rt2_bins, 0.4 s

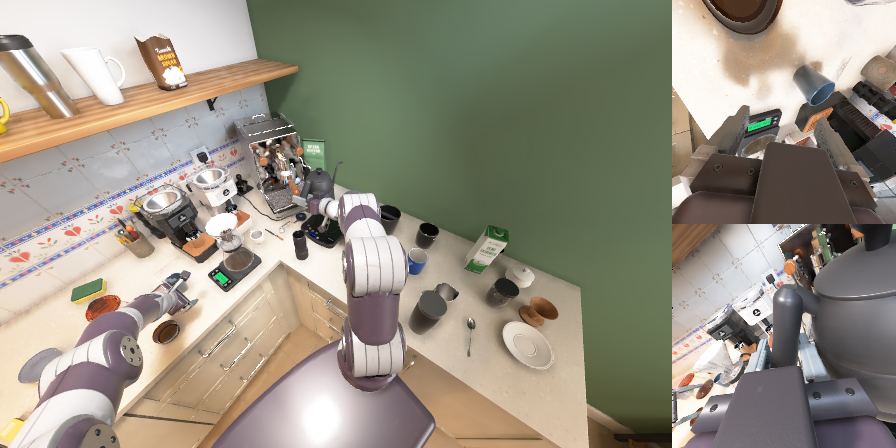R 629 -391 277, 96 25 -17, 18 -93 -33, 41. L 643 122 108, 61 -19 -77, 79 24 57, 94. Base. Head -40 46. Camera 7 -55 852, 53 -44 -72, -64 -77 0

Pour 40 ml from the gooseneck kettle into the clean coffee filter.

0 145 96 91 128 128 106 170 128 128 128 128 128 128 0 128 128 128 128 128
